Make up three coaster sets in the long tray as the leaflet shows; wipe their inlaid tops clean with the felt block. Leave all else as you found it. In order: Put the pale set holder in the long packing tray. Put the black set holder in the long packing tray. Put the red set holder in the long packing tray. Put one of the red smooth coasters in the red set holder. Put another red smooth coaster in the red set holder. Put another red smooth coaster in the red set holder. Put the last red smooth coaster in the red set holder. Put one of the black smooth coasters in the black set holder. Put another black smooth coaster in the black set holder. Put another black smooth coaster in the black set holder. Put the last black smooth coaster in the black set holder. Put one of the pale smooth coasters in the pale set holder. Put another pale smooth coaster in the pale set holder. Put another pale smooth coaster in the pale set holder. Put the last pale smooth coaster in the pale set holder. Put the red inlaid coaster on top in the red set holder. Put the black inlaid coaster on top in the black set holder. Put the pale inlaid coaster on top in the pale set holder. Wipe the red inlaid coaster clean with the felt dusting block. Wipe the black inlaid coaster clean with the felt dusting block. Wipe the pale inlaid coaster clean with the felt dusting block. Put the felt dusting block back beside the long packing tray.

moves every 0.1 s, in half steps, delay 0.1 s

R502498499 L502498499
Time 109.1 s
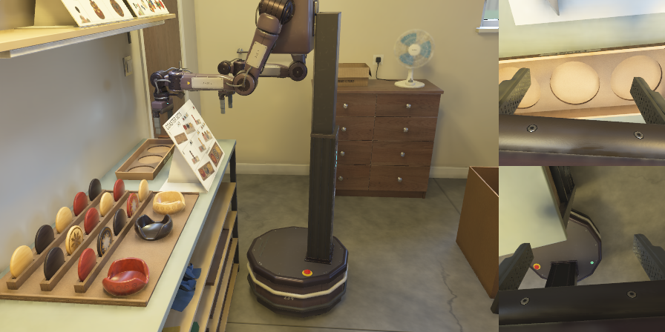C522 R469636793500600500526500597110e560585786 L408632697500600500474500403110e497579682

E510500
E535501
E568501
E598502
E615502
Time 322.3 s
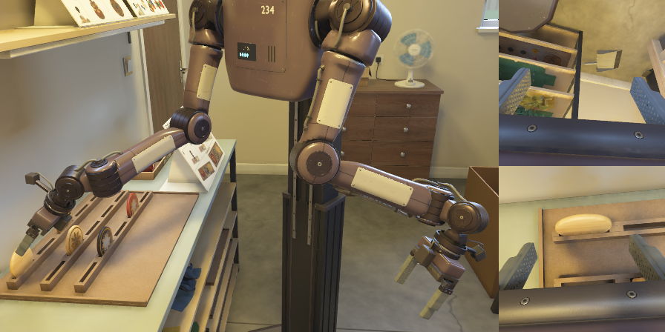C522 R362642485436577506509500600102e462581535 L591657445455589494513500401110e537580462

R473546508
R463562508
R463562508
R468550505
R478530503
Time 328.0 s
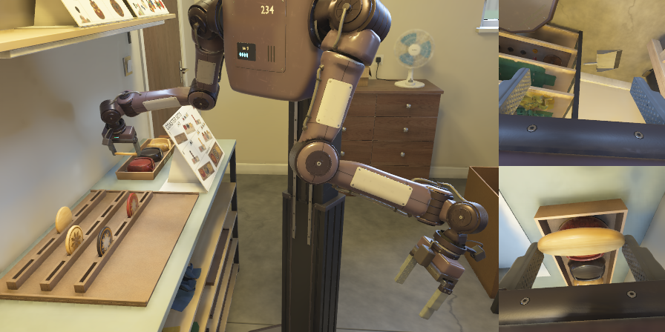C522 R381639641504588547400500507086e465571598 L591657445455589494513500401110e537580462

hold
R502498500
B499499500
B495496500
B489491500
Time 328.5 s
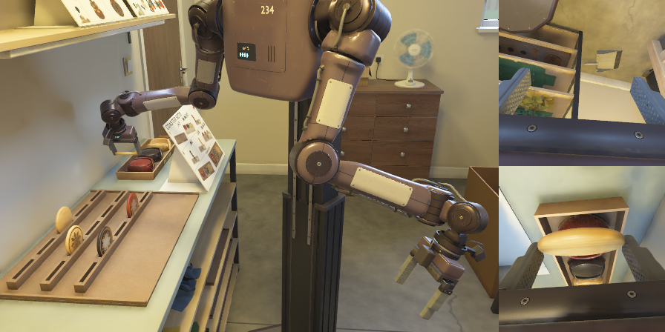C522 R381639641504588547400500507086e465571598 L591657445455589494513500401110e537580462

B481485501
B473479501
B465473501
B459468501
B455465502
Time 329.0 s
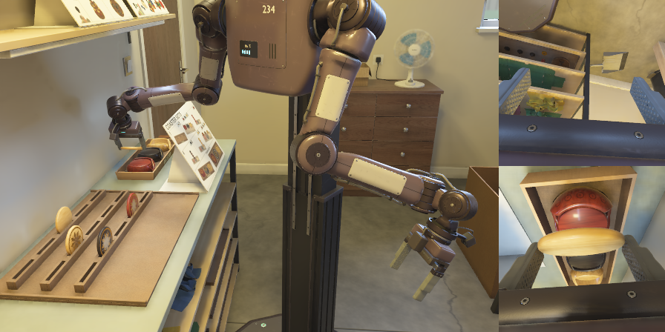C522 R383638658503588547400500507086e466571613 L593657463455589494513500401110e539580477

B452462502
B450460501
B448459501
B448459502
B449460502
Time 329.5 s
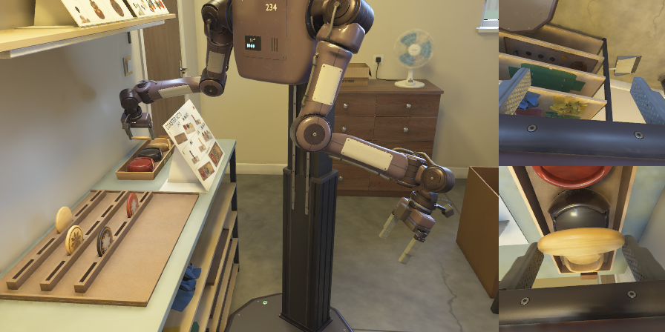C522 R384639693503588547400500506086e468571647 L596657498455589494514500401110e542580511

B451462502
B455465501
B460469501
B466473501
B473478501
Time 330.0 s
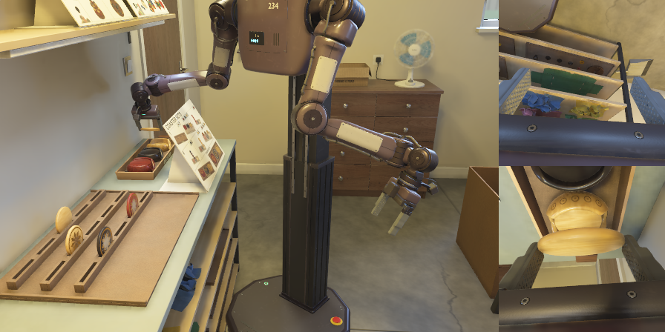C522 R386639724503588547400500505086e470571679 L599656531455589493514500401110e545580544

B481485501
B488491500
hold
hold
hold
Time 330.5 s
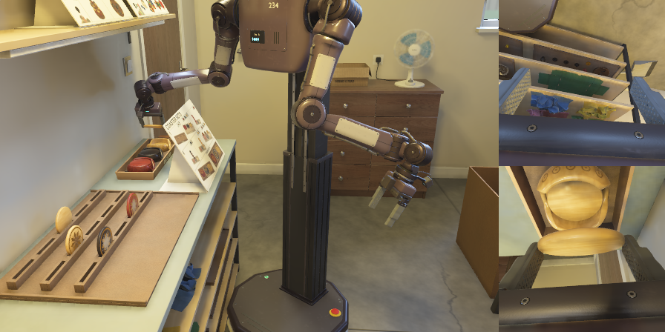C522 R387639733503588547400500505086e471571691 L599656540455589493515500401110e546580556

hold
hold
hold
hold
hold
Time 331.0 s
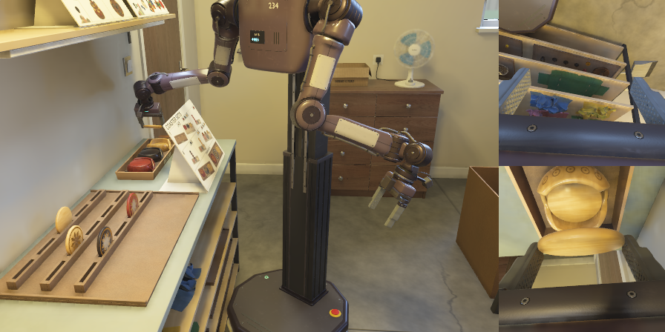C522 R386639733503588547400500505086e470571691 L599656540455589493515500401110e545580556

hold
R508518500
R511538504
R513544505
R511540506500502502500
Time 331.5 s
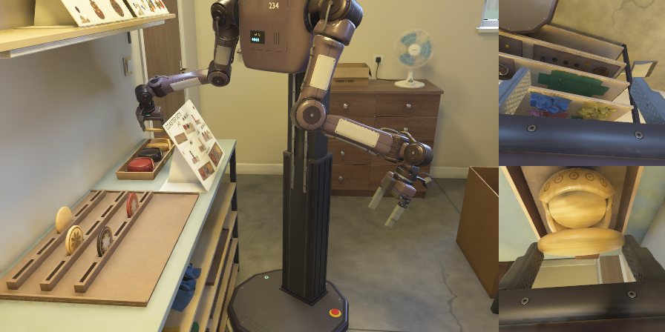C522 R388644733503588547400500505086e470571692 L599657540455589493515500401110e545580556

R509524502
hold
R504498499
hold
R504500501
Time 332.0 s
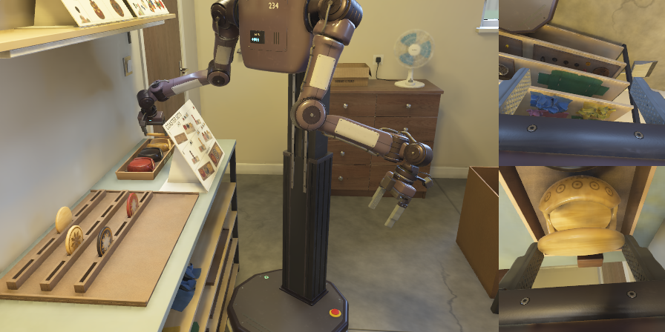C522 R389649734503588547400500506086e470570692 L599657540455589493515500401110e545580556

R504506509
R504518518
R503536524
R503548526
R504544520
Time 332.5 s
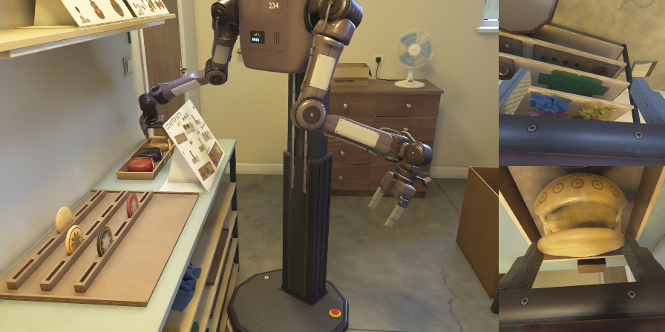C522 R389655738503588547400500507086e467569692 L599657540455589493515500401110e545580556

R502532510
R503520504
R504514499498500500510
R504508501
hold
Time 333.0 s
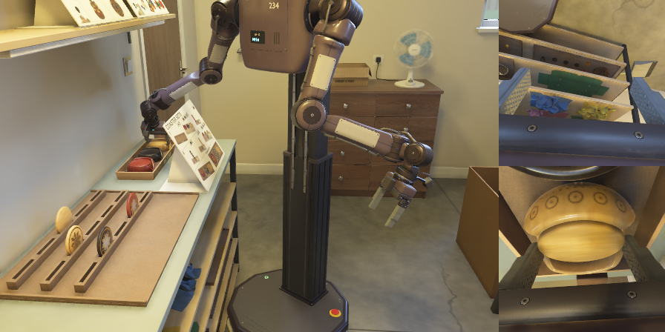C522 R389662740503588547400499506086e462568691 L599657540455589494515500401110e545580556

hold
R502498500500500500500
hold
hold
hold
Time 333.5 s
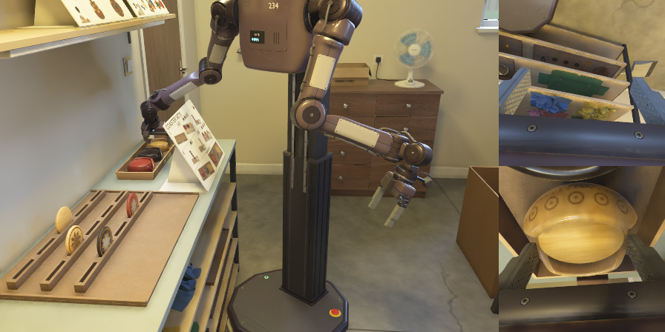C522 R389663740503588547400500506097e461568691 L599657540455589493515500401110e545580556

hold
R504498497
R503498495
hold
hold
R502480500
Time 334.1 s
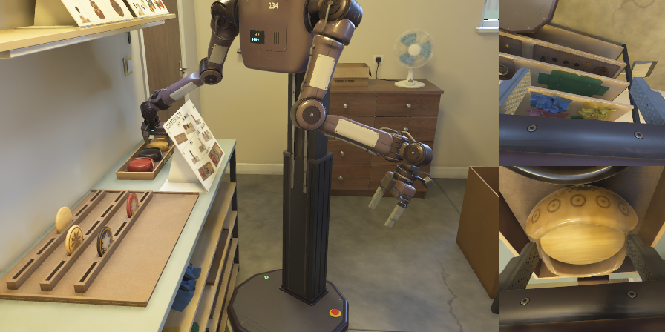C522 R390663740503588547400500506097e462568691 L599657540455589493515500401110e545580556

R502458500500500500505
R504430499
R504412499
R505422503
R502446502
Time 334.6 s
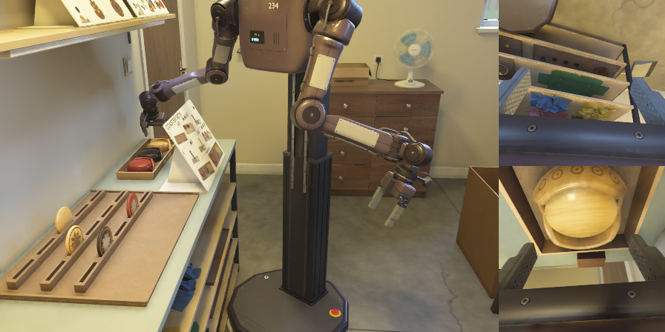C522 R390649739503588547400500506102e469569694 L599657540455589493515500401110e545580556

R500474500
R500492500
hold
hold
B501501500
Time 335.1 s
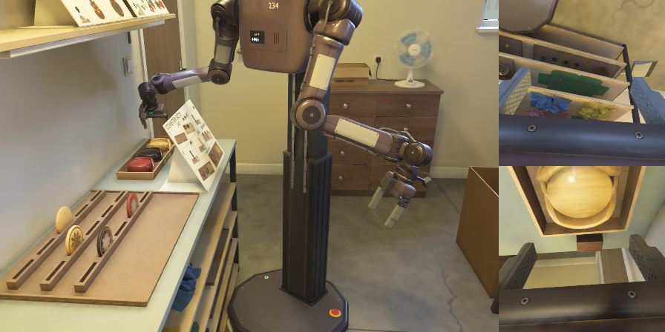C522 R389642740503588547400500506102e471569694 L599657540455589493515500401110e545580556

B507505499
B518514499
B529523498
L500504488 B538530497
B542534497
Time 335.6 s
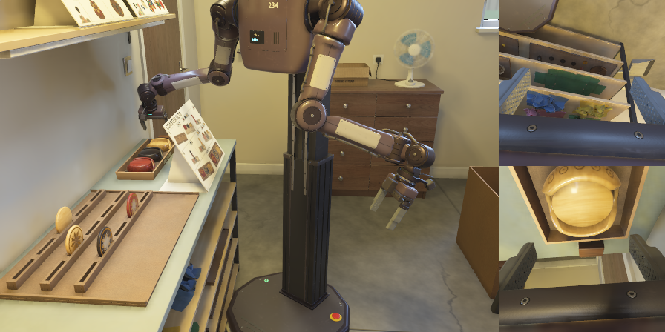C522 R390643733503589546400500507102e471569685 L598656532455589493514499401110e545580547

B542534498
B538530498
B529523498
B517513498
hold
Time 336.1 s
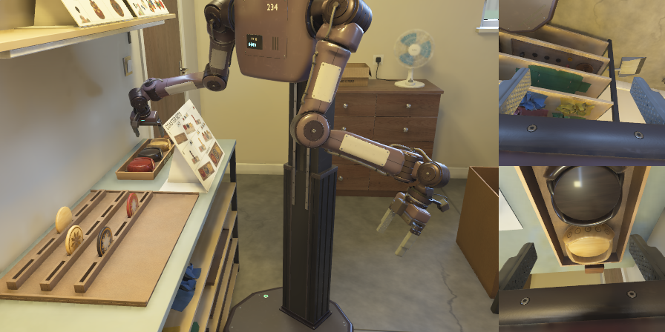C522 R389641704504588548400500508102e470569659 L596657502455589495513501401110e542580520

hold
hold
hold
hold
hold
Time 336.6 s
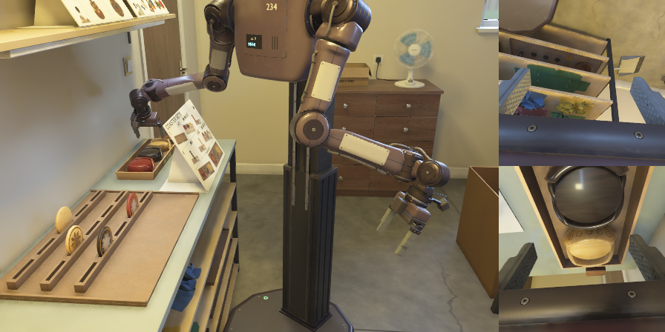C522 R389643706504588547400500508102e470569658 L595656503455589494513500401110e542580519

hold
hold
hold
hold
R501498487498504502500
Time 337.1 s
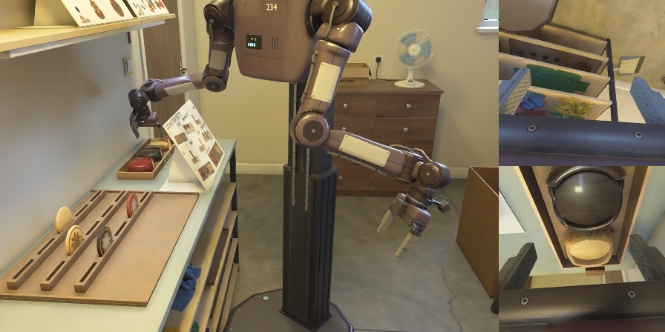C522 R389642704504588547400500508102e469569657 L595657501455589494513500401110e542580518

R499496469495508505500
R495496442492512510500
R490496418489518515500
R491498402485524518500
R489498392484526520500
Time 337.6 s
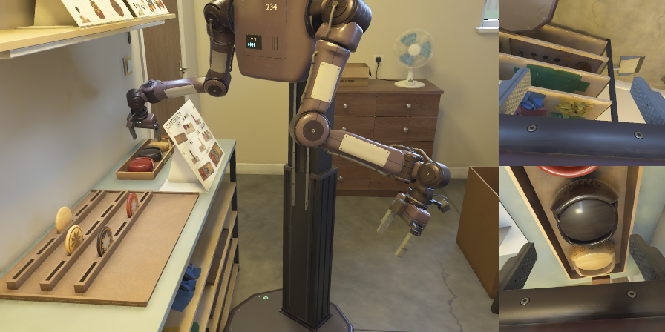C522 R388642692502591541402494518102e472574652 L595657501455589494513500401110e542580518

R487498386484526520500
R487496386484526520500
R487496386484528520500
R486494388484528520500
R486494388482526520500
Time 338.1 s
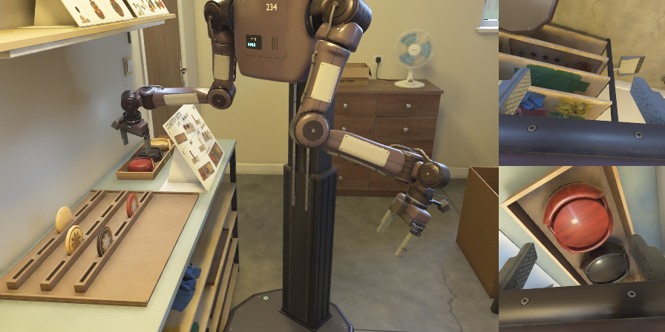C522 R384641661493596528412481544102e477581636 L595657501455589494513500401110e542580518

R486494388482526520500
R486492388484528520500
R486492388484528520500
R486496390482526520500
R486496390482526520500
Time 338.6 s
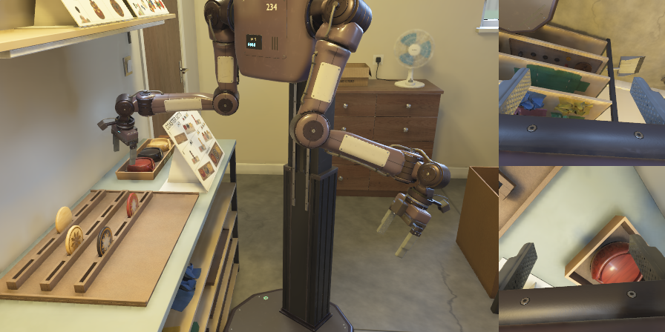C522 R380640630480597516432475569102e481584627 L595657501455589494513500401110e542580518

R486496388484526520500
R484500391484526520500
R484500391482526520500
R484502391482526520500
R484502391484526520500
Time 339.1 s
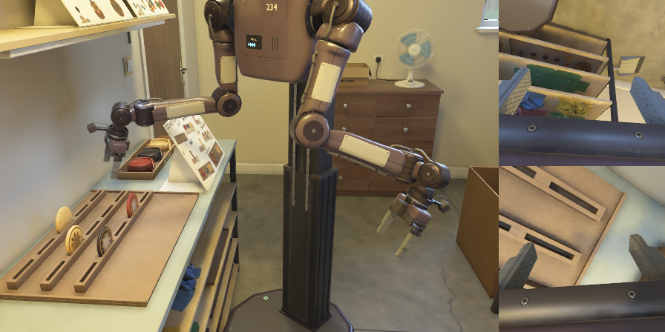C522 R375639599464593507457477587102e480585624 L595657501455589494513500401110e542580518

R484502391484528520500e469502470
R486504390482528520500e470502455
R486504390482526520500
R485504393484526520500
R485504395484526520500
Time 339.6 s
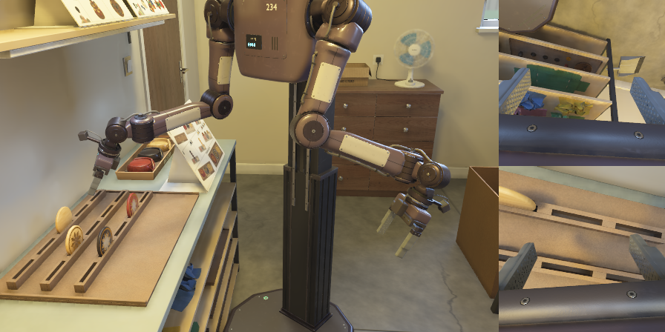C522 R371641568449586504485486598102e472585615 L595657501455589494513500401110e542580518

R487504405486524519500
R490502416487520515500
R493500440490514510500
R497500466493508508500
R501500487497504505500
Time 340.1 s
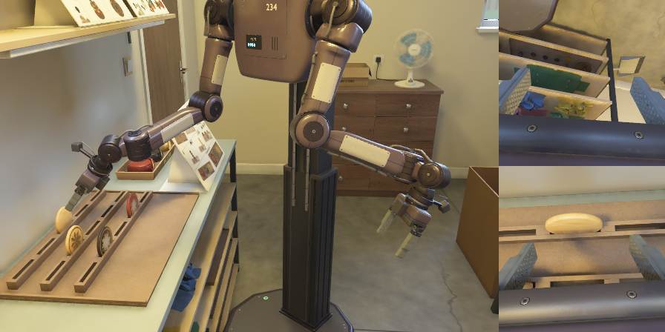C522 R368642544437578506507498600102e466582596 L595657501455589494513500401110e542580518

R502498500
hold
hold
hold
hold
R499500504
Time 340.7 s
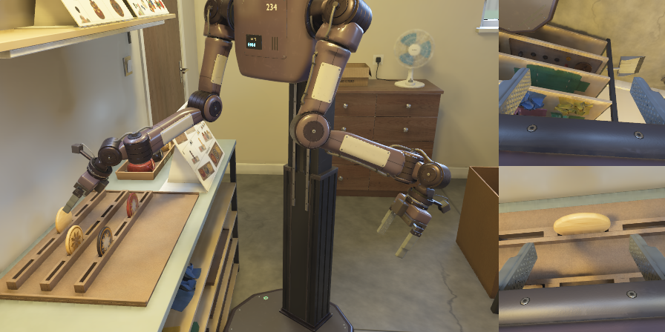C522 R368642542436576506509500600102e465581594 L595657501455589494513500401110e542580518

R497500505
hold
hold
hold
R495508503
R486522503
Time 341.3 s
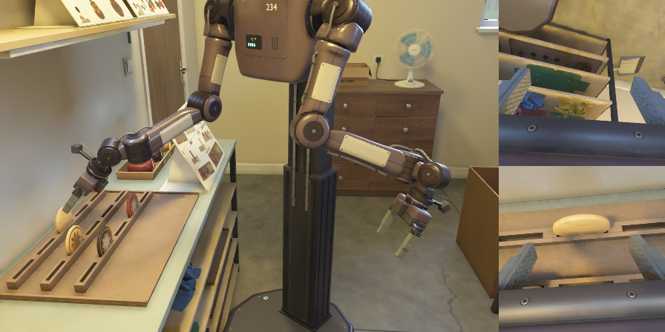C522 R367642542436576506509500600102e465581594 L595657501455589494513500401110e542580518

R474546504
R464562506
R462560506
R470546504
R482528502
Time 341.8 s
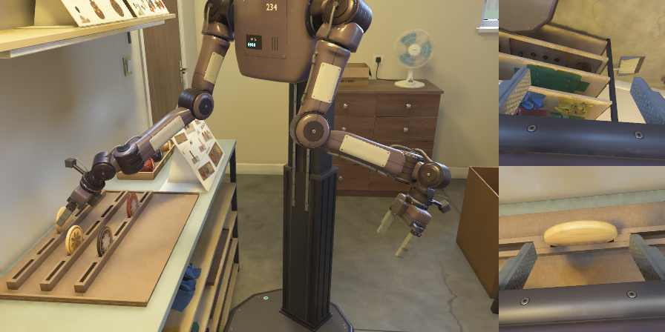C522 R359655543436576506509500600102e458577589 L595657501455589494513500401110e542580518

R492512502500500498460
R497504503500500498460
R499502504500500500460
hold
R500498502500500500460
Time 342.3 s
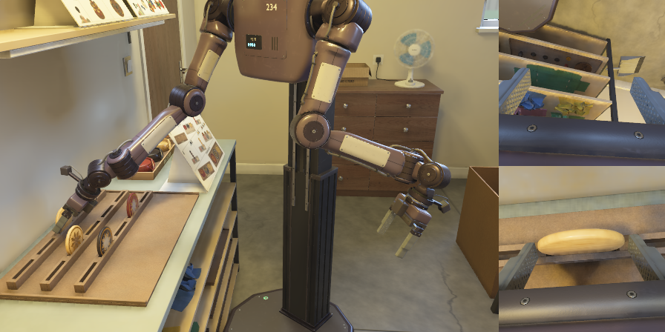C522 R356660543436577506509500600092e453574585 L595657501455589494513500401110e542580518

R500498502498500500490
R500498502498500500490
R502498502500500500490
hold
hold
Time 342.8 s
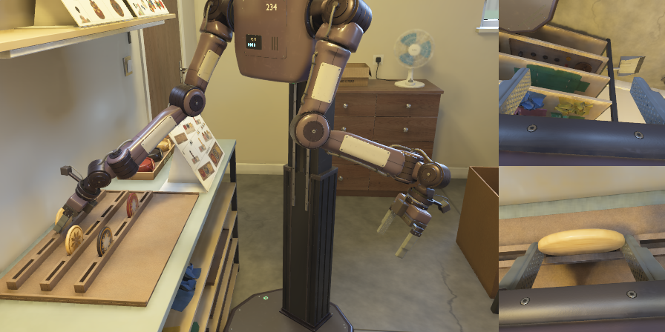C522 R356660543436577506509500600086e453574585 L595657501455589494513500401110e542580518

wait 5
R502496502
hold
R503498503
hold
R500494502
